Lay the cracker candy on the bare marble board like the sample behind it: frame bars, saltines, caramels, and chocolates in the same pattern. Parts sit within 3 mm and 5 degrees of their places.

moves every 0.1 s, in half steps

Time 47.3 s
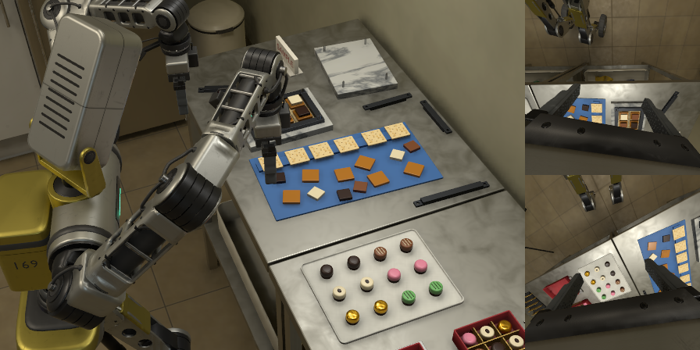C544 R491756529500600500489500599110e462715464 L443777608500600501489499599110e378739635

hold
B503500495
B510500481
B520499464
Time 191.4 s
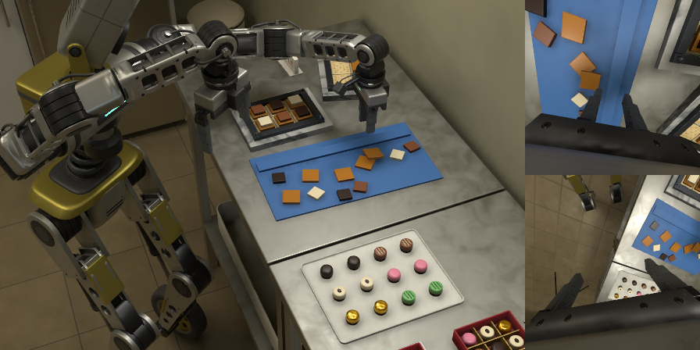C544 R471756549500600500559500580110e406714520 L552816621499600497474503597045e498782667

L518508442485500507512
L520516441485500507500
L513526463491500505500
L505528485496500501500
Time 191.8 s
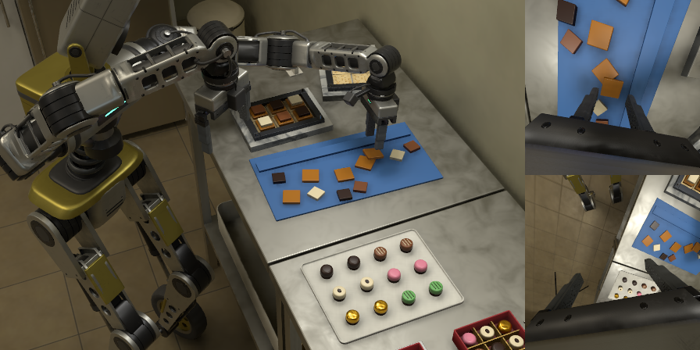C544 R471756549500600500560500580110e406714520 L555820611494599488474510596049e501784657

L502520496
hold
L500502500
hold
hold
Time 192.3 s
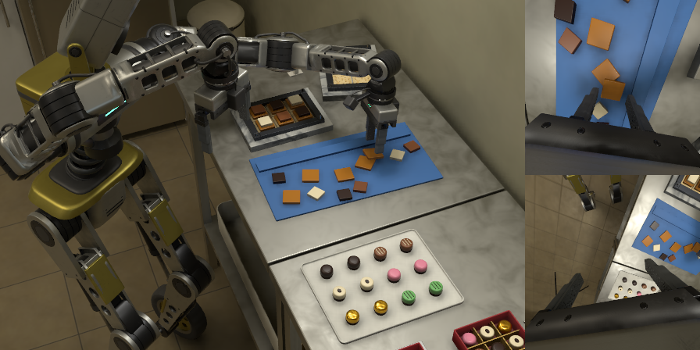C544 R471756549500600500559500580110e406714520 L555822611494599488474510596049e501785657

L500510500496500501500
L499518498493502501500
L497522497
L497520497
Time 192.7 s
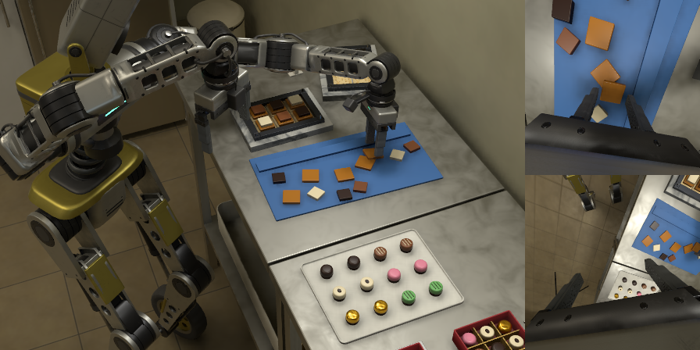C544 R471756549500600500559500580110e406714520 L555826610494599485474513596049e500787658

L497514497
L499510498
hold
hold
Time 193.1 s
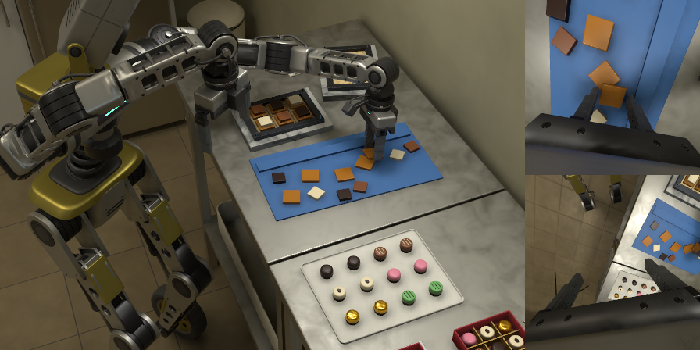C544 R471756549500600500560500580110e406714520 L554828610494599485475513596049e500788659

hold
L500498500500500500496
hold
L500500500500500500496
hold
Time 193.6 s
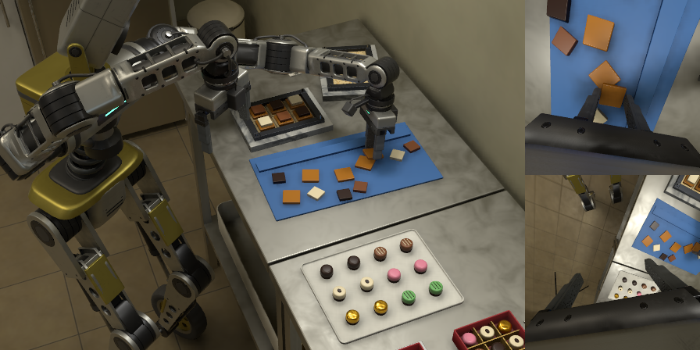C544 R471756549500600500560500580110e406714520 L554828610494599485475513596042e500788658

L500500500500500500496
hold
hold
hold
L500494500500500500496
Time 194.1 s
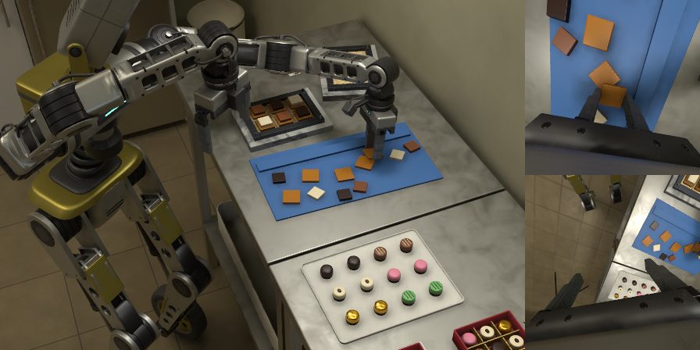C544 R471756549500600500559500580110e406714520 L554828610494599485475513596040e500788658

L500484500
L500466503
L499446508
L496446532503502500500
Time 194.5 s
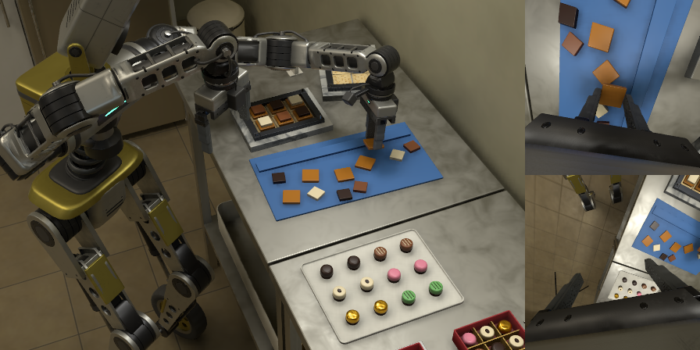C544 R471756549500600500560500580110e406714520 L554820611494599485475513596040e500785659

L489464567504506499500
L485484592504508499500
L483496602504508499500
L482500605504508499500
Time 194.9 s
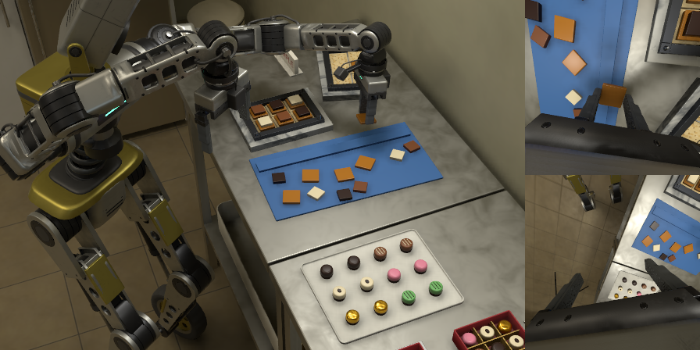C544 R471756549500600500559500580110e406714520 L551816629495599488480510597040e496782672

L484502604506508498500
L483502602506508498500
L483500602506508498500
L484500604506506498500
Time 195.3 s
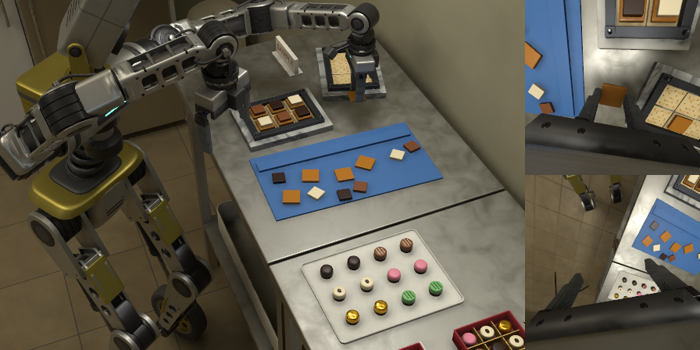C544 R471756549500600500559500580110e406714520 L547816655496600493487506599040e487777688

L484502604506506498500
L484502604503508497500
L484500604503508497500
L484500604506508498500e456442532
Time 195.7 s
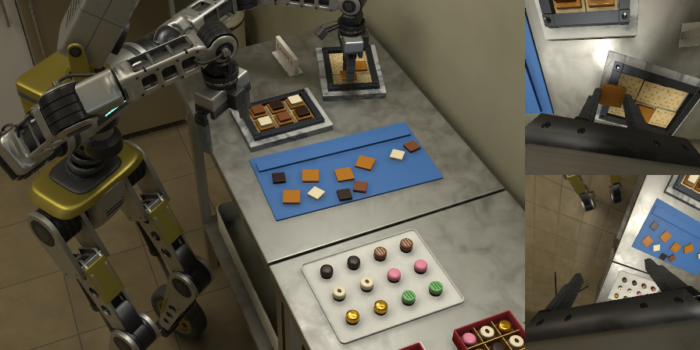C544 R471756549500600500560500580110e406714520 L544816678498600497493503600040e477764699

L483502602506506498500e460448524
L485508587505506496500e466464519
L490520564e478482511
L496528538502502499500e493492504
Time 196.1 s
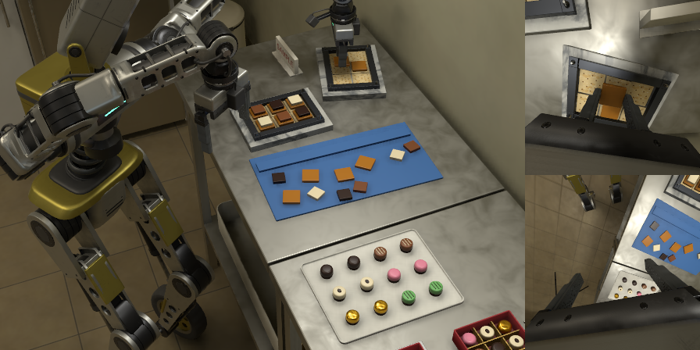C544 R471756549500600500559500580110e406714520 L541818694500600499496501600040e470756704

L497528515
L498524501
L499518498
L502512499
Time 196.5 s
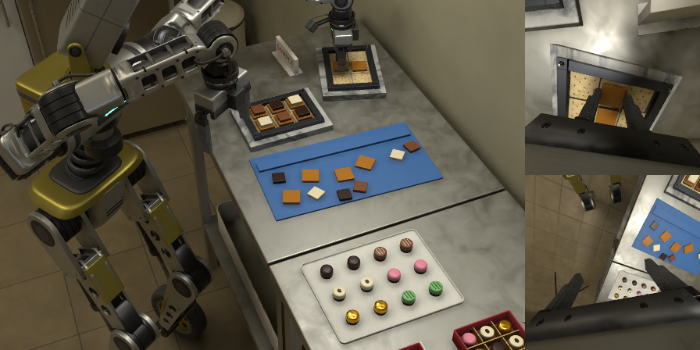C544 R471756549500600500560500580110e406714520 L541823696500600500497500600040e470756703

L500508500
L500508500
hold
L500506500
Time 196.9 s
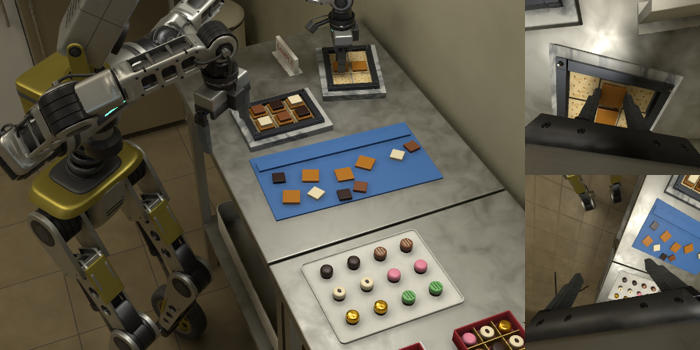C544 R471756549500600500560500580110e406714520 L541824696500600500497500600040e470756703

hold
hold
L500506500501500502510
L500506500501500502508
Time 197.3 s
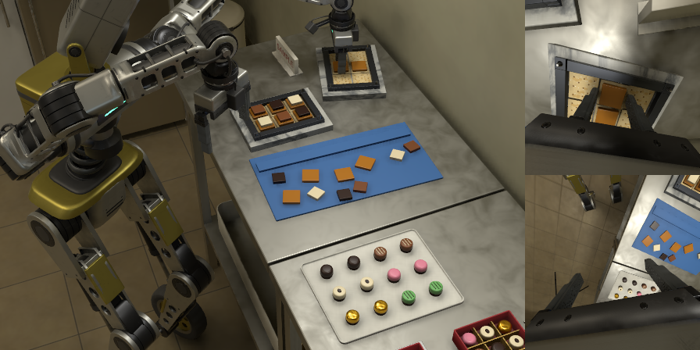C544 R471756549500600500560500580110e406714520 L541825696500600500497500600050e470756703

hold
hold
L499492498
L500482500
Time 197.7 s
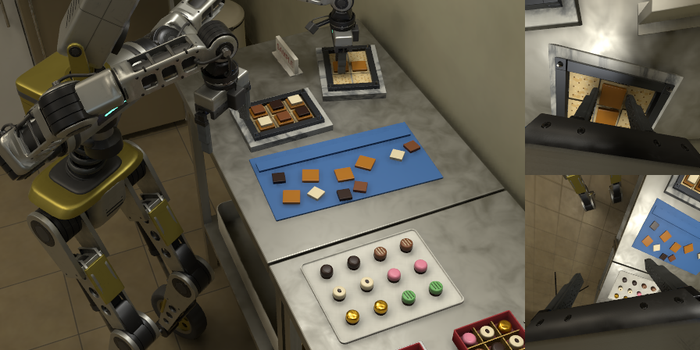C544 R471756549500600500560500580110e406714520 L541824696500600500497500600048e470756703

L501472486500496500500
L504464462500488500500
L506470434500478500500
L508486408500470500500
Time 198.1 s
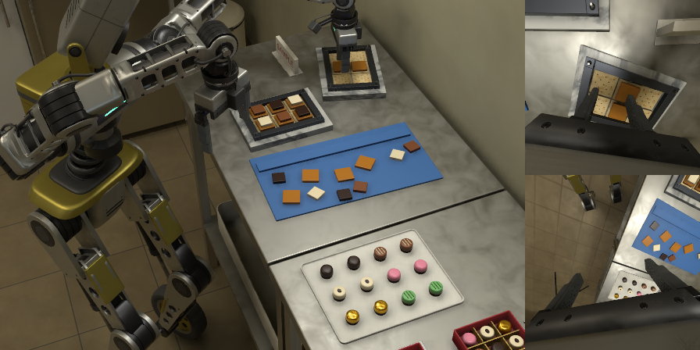C544 R471756549500600500560500580110e406714520 L542817685500600500484500599048e471757703

L509498394500464500500
L509502392498462501500
L511502393498464501500
L511500393500464500500
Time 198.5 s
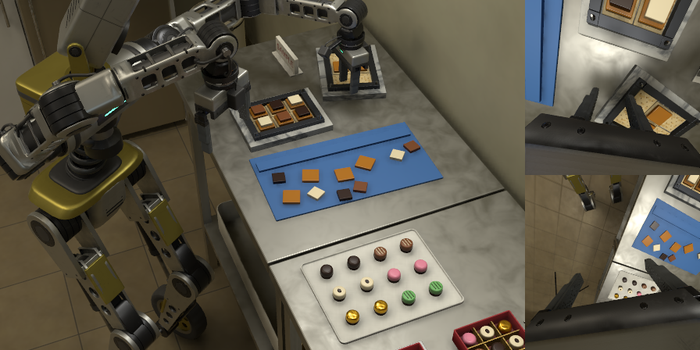C544 R471756549500600500559500580110e406714520 L544817661500600500458500591048e480768697

L509500392500462500500
L509500392500462500500
L509500392500464500500
L509502392500464500500
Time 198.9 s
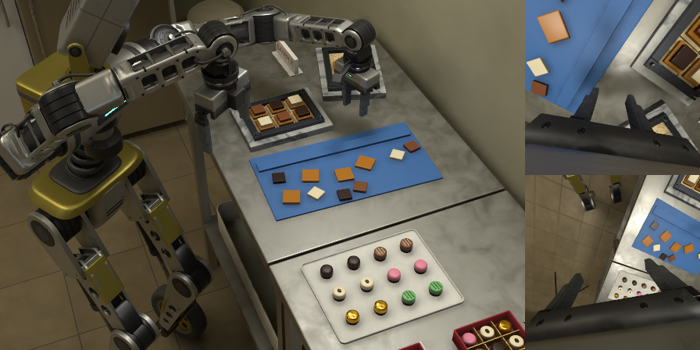C544 R471756549500600500559500580110e406714520 L546817637500600500434500575048e491781683

L511502393500462500500e540520424
L511500393500462500500e537504423
L509500394500464500500e533498422
L508504396500466500500e527496421
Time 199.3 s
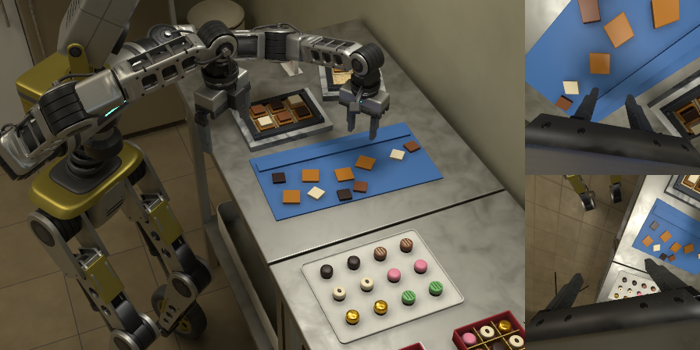C544 R471756549500600500559500580110e406714520 L548817614499600500416499554048e499783665

L506516415499472498500e519500436
L505534448499482498500
L503536476500490500500
L502520490
